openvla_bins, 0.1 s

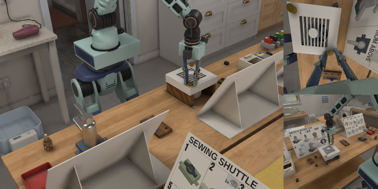R 215 -61 1545, 5 84 54, 84 26 -47, 32. Base. Camera 921, -5 -84 -54

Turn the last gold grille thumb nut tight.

128 128 128 128 128 128 0 128 128 128
